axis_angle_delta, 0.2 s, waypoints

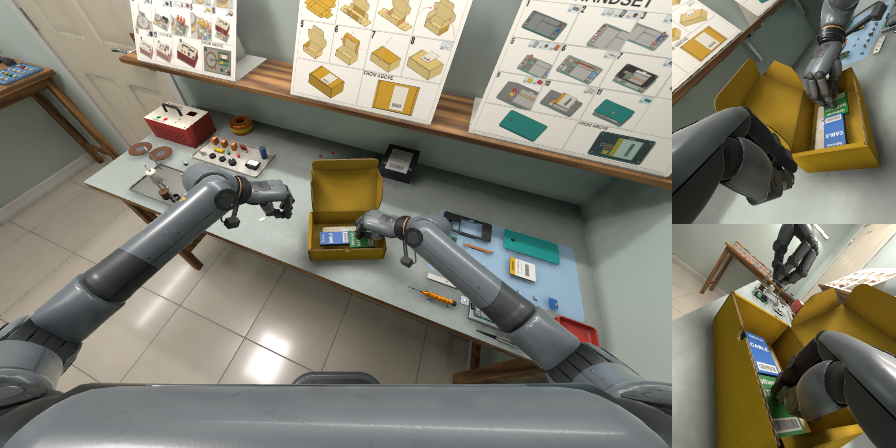R 532 -78 834, 20 31 -93, 49 79 37, 0, tips 15 49 121, 24 52 125, 6 52 124, -13 51 121. L 540 140 932, 9 -14 -99, -52 84 -17, 0, tips 15 -41 122, 24 -51 125, 6 -51 125, -13 -52 121. Base. Head 0 54. Camera 121 1 1470, 58 0 -81, 0 -100 0

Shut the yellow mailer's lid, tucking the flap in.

right position: -0.1 0.0 -0.8; rotation: -0.24 0.96 0.11 0.7; thumb: 0.7 2.9 -1.8; index: -0.2 -2.3 -1.2; middle: 0.0 -1.2 -0.6; ring: -0.1 0.1 0.0
left position: 0.2 0.0 -0.1; rotation: 0.53 0.84 -0.14 0.3; thumb: 0.0 -0.2 0.0; index: 0.0 0.2 -0.1; middle: 0.0 0.1 -0.1; ring: -0.1 0.0 0.0
base: 0.0 0.0 0.0
